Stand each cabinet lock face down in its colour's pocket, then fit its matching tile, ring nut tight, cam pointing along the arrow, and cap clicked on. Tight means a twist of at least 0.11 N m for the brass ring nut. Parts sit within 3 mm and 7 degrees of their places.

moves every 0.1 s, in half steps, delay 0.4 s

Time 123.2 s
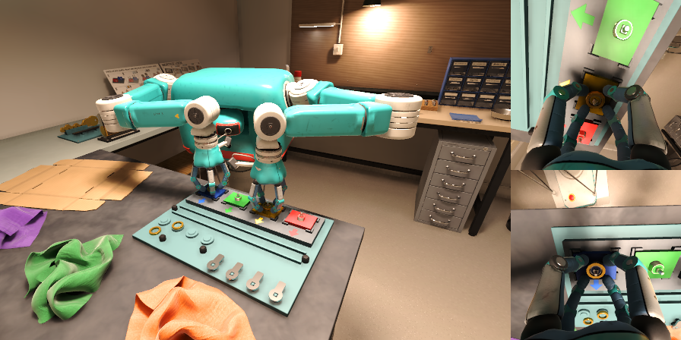C527 R467594410500600501533501406033t500477623i523500623m500523623r477500623e401546437 L508594385500600498437501578032t500523623i523500623m500477623r477500623e579542396

R502498500500390500500 L502498502502390500500
R500496500500390500500 L502496502502390500500
R500498502500390500500 L500498502502390500500
R500498502498388498500 L500496500502388500500
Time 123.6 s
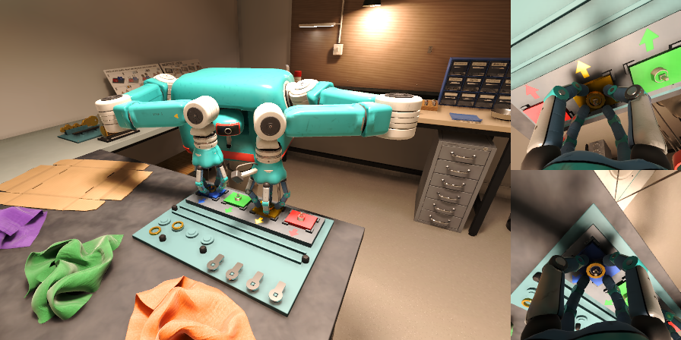C527 R467594410501600501592500462033t500477623i523500623m500523623r477500623e401546437 L508594385500600497400500505033t500523623i523500623m500477623r477500623e579542396

R500496502498388498500 L500496502502390500500
R502496502498390500500 L500496502502390498500
R502496502500390500500e500492500 L502498502502390498500
R500498502500390500500 L502498502500388500500
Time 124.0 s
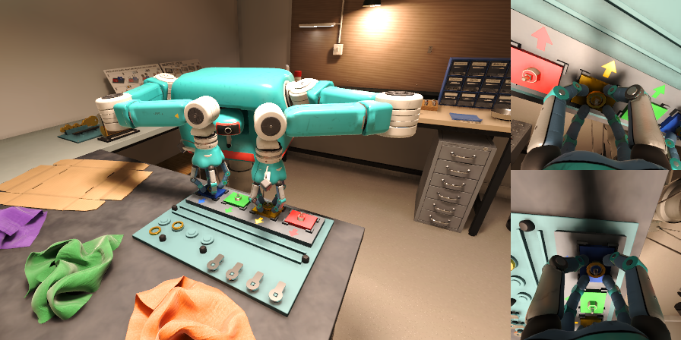C527 R467594409500600501591499542033t500477623i523500623m500523623r477500623e401545437 L508594385499600498429498430033t500523623i523500623m500477623r477500623e579541397

R500498500498390500500 L500496502500388500500e500494500
R502498502498388500500 L500496502502390500500
R500496502498388500500 L500498502502390500500
R500496500500390498500 L502496502502390500500
